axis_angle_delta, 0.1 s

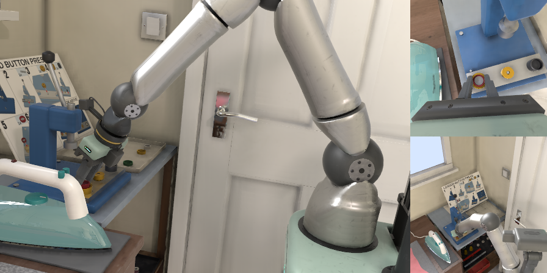R 605 42 67, 48 -9 -87, -19 -98 0, 26. Base. Camera 193 852 445, 17 -95 -28, -97 -21 11

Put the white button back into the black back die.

position: 0.0 0.0 -0.4; gripper: 2.3
base: 0.0 0.0 0.0
